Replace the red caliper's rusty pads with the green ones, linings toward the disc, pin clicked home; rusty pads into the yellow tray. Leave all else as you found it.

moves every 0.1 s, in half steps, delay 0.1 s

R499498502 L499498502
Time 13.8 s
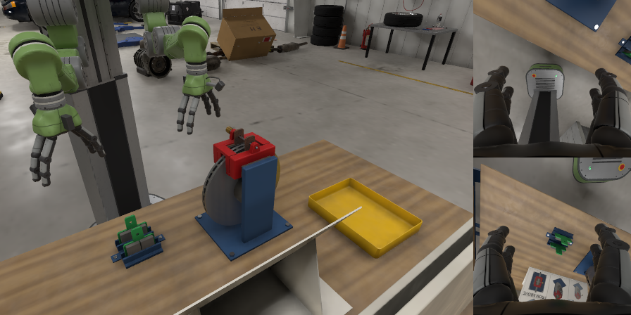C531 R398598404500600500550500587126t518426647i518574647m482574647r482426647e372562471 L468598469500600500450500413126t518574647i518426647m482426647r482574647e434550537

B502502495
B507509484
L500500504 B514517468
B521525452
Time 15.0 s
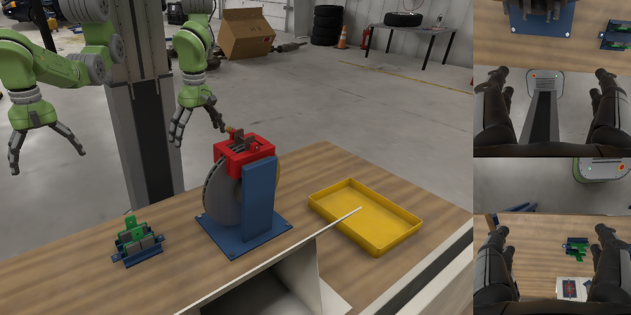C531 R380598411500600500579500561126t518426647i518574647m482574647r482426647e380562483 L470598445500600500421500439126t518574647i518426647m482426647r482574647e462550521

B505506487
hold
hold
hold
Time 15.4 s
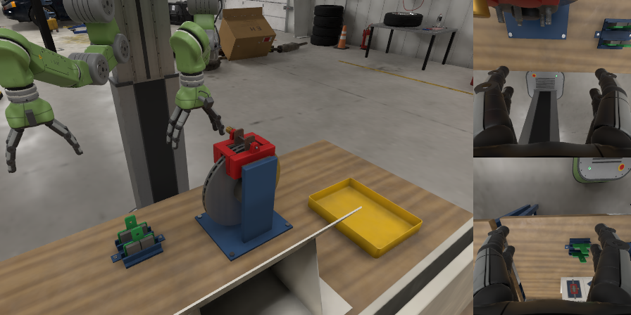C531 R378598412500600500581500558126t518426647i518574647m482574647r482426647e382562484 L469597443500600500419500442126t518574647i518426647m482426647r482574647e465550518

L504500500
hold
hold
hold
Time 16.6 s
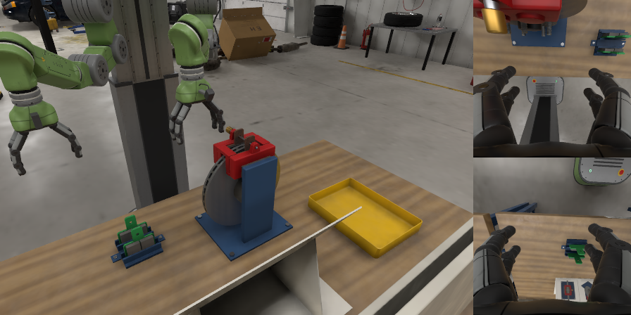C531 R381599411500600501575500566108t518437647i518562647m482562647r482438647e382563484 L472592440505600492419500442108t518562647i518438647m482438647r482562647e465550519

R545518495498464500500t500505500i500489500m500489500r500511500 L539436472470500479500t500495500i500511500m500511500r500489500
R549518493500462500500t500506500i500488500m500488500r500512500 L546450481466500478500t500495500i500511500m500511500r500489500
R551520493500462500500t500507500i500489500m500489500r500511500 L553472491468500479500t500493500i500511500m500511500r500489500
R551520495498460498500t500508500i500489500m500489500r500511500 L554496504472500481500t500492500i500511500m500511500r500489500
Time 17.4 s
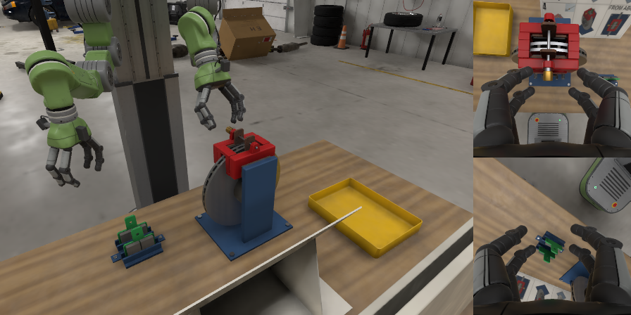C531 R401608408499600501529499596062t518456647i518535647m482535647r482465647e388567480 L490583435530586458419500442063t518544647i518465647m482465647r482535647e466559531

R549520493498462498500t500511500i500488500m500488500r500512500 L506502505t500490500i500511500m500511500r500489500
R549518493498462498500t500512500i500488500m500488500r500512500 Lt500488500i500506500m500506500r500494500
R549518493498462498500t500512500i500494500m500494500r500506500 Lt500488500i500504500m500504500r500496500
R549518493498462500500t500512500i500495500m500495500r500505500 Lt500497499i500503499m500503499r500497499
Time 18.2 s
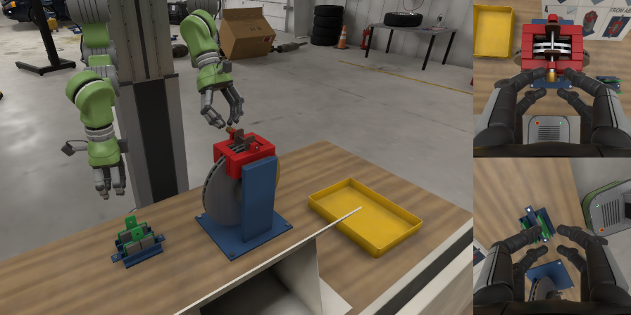C531 R422618404500600500473500596016t518480645i518512645m482512645r482488645e395570475 L492583436531585457419500442026t518524646i518482646m482482646r482518646e466561533

R537534496500464500500 Lt500498500i500497501m500497501r500503501
R530530497498468500500t500502499i500498499m500498499r500502499 Li500498500m500498500r500502500
R526526499498472498500t500509497i500486495m500486495r500514495
R518518500498480498500t500502500i500501500m500501500r500499500
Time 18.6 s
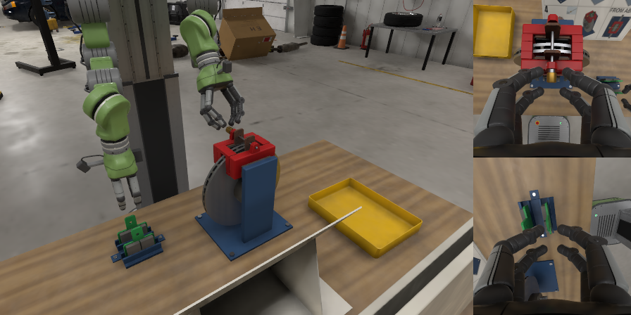C531 R429625403500600501449499586016t518482646i518514646m482514646r482485646e398571473 L492583435531585457419500442027t518522647i518479647m482479647r482521647e466561533

R512512501498486500500
R506506501
hold
hold
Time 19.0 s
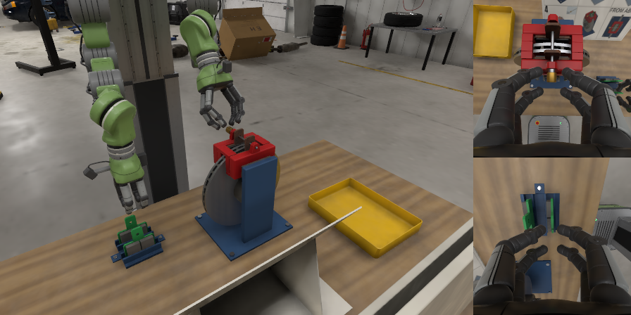C531 R432627402500600500442500581016t518484646i518516646m482516646r482484646e400572472 L492583436531585457419500442028t518522647i518478646m482478646r482522646e466561533

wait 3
R500496504 L500498504
L499496506
R500496504 Le499532488
hold
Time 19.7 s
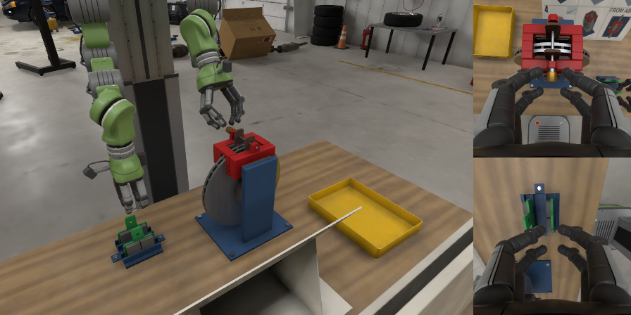C531 R431627402500600500442500581017t518484646i518516646m482516646r482483646e399572473 L491583436531585457419500442028t518522647i518478646m482478646r482522646e466561533

L502500502
L502502502t500498500i500502500m500502500r500498500
L500508502t500496499i500505499m500505499r500495499
L500514502t500498500i500502500m500502500r500498500
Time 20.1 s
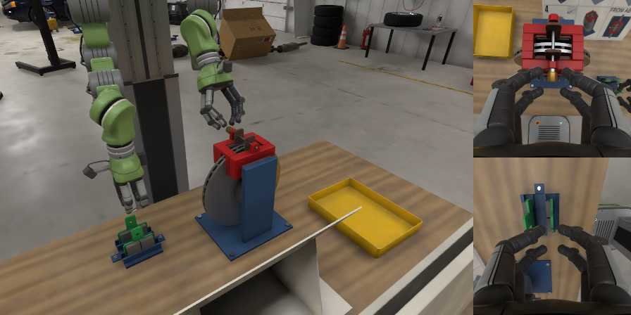C531 R431627402500600500442500581017t518484646i518516646m482516646r482483646e399572473 L492584436531585457419500442026t518521646i518479646m482479646r482521646e466563533

L500522504t500496499i500505499m500505499r500495499
L500526504t500499501i500501501m500501501r500499501
L500524504t500496501i500504501m500504501r500496501
L500520502t500496501i500504501m500504501r500496501
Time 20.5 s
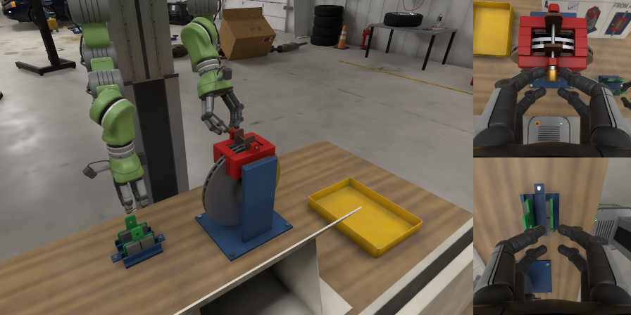C531 R431627403500600500442500581017t518484646i518516646m482516646r482483646e399572473 L491589436531585457419500442019t518518646i518482646m482482646r482517646e466565534

L500512502t500495500i500505500m500505500r500495500
Lt500499500i500501500m500506500r500494500
Lt500500499i500501499m500506499r500494499
Lm500506500r500494500
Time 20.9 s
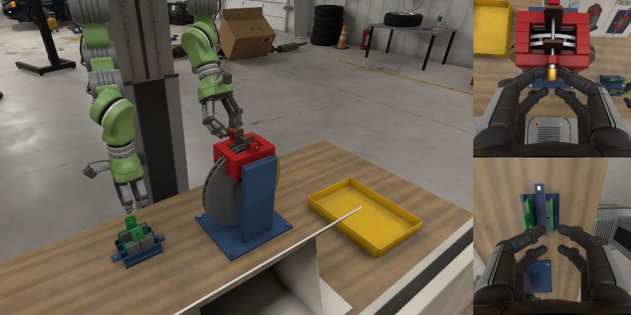C531 R431627403500600500442500581017t518484646i518516646m482516646r482483646e399572473 L491591436531585457419500442015t518515647i518484647m482488647r482512647e466567534

Lm500505500r500495500
Re500498498 Lm500505500r500495500e501514494
Lt500489496i500516494m500513493r500487493
Lt500479490i500530485m500527483r500473483
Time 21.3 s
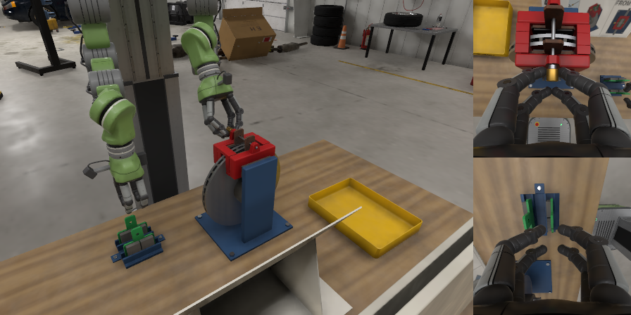C531 R431627403500600500442500581017t518484646i518516646m482516646r482483646e399572473 L492591436531585457419500442015t518516647i518484647m482493647r482507647e466568534

Lt500472484i500539475m500536472r500464472
Lm500535474r500465474
Li500538475m500535474
Lt500473485
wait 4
L497498508
L495498512
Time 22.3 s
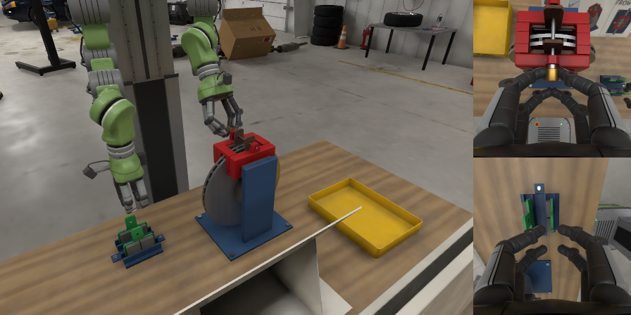C531 R431627402500600500442500581017t518484646i518516646m482516646r482483646e399572473 L492591436531585457419500442010t518513646i518487646m482495645r482505645e466568533

L490498515
L488496519
L483496526
L481498532
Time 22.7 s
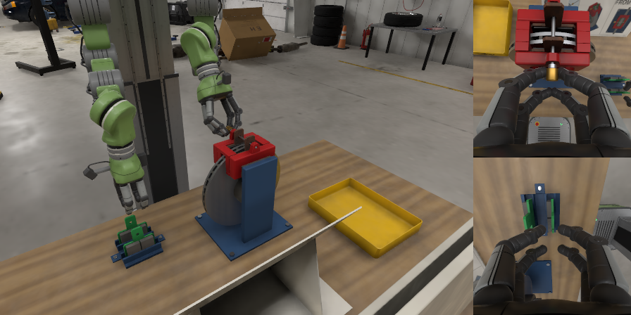C531 R432627402500600500442500581017t518484646i518516646m482516646r482483646e399572473 L491591437531585457419500442010t519513646i518487646m482495645r482505645e466569535

L474498540
L469498545
L469498549
L467498549500500500500
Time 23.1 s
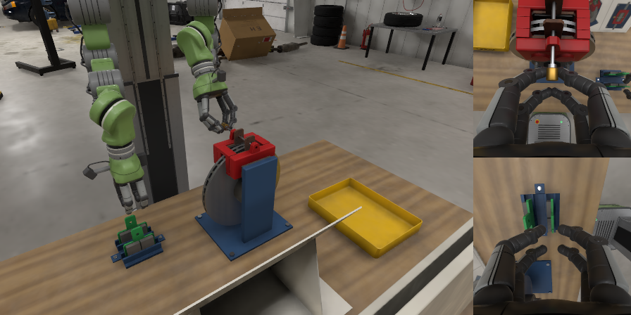C531 R431627402500600500442500581017t518484646i518516646m482516646r482483646e399572473 L487591442531585457419500442010t519513646i518487646m482495645r482505645e464570540

L467498547
L471498543
L483502528498500498500
L493506511496500498500
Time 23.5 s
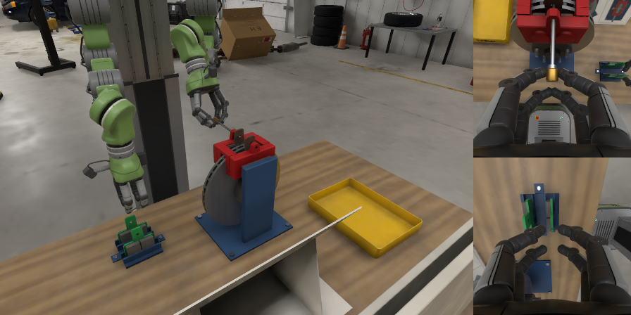C531 R431627403500600500442500581017t518484646i518516646m482516646r482483646e399572473 L481591451531585457418500442010t518513646i518487646m482495645r482505645e463571548

L498508502494500497500
L500508502494500495500
L499508506492500495500
L497506508492500495500
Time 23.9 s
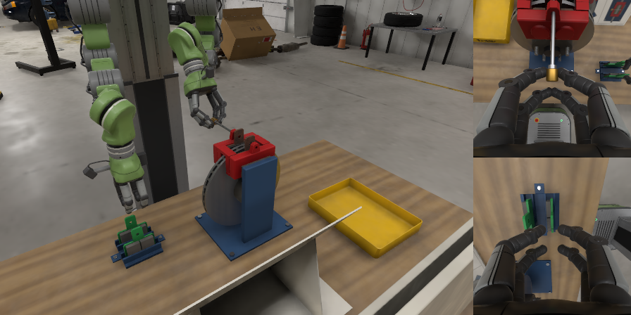C531 R432627402500600500442500581017t518484646i518516646m482517646r482483646e399572472 L480592452533582454418500442010t518513646i518487646m482495645r482505645e463573551

L495506508494500495500
L497506506494500495500
hold
hold
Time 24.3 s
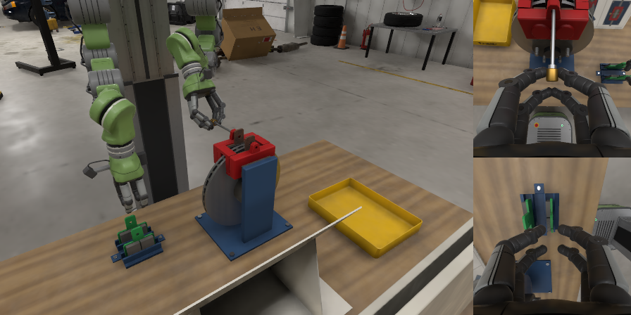C531 R431627403500600500442500581017t518484646i518516646m482517646r482483646e399572473 L479594453536579450418500442010t518513646i518487646m482495645r482505645e463576554

hold
hold
Lt500479490i500531483m500528482r500472482
L500500504t500493497i500511496m500510495r500490495
Lt500501500i500499500m500499500r500501500
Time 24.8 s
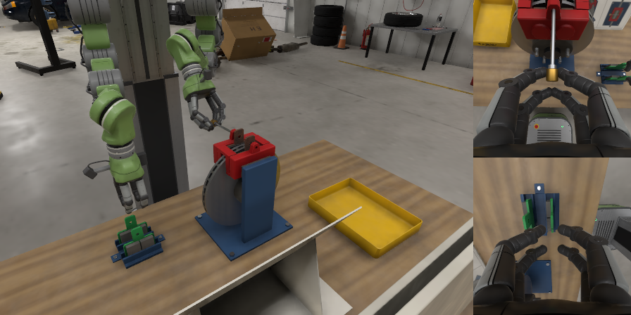C531 R431627403500600500442500581017t518484646i518516646m482516646r482483646e399572473 L479594453536579450418500442010t518513646i518487646m482495645r482505645e463576555

L500500502t500501500
Lt500501500i500499500m500499500r500501500
L500498502t500502500i500499500m500499500r500501500
L500486502t500506500i500495500m500493500r500507500
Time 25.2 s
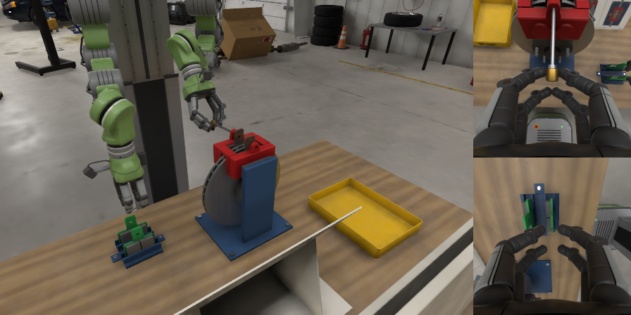C531 R431627403500600500442500581017t518484646i518516646m482517646r482483646e399572473 L479594453536579450418500442015t518516646i518484647m482493646r482507646e463576555

L500474502t500502500i500498500m500494500r500506500
L500466500500496502500t500499500i500501500m500494500r500506500
L502466498498492504500t500497500i500503500
L505468490495482506500t500497501m500498501r500503501
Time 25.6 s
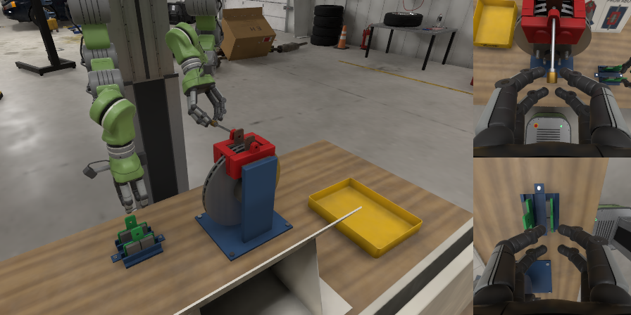C531 R431627403500600500442500581017t518484646i518516646m482517646r482483646e399572473 L479589453536579450420499441019t518518646i518482647m482486646r482513646e463574553

L508474483495472510500m500498501
L511474471492460515500t500499500
L516476463492450519500
L516476461494446523500
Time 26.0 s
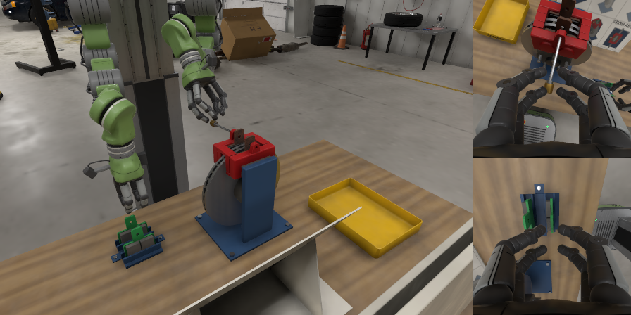C531 R431627403500600500442500581017t518484646i518516646m482517646r482483646e399572473 L482584448540580455436490424015t518515647i518484647m482484647r482516647e462571545

L516476461493446525500
L518476462495446526500
L520478462497446528500
L520480462501448530500
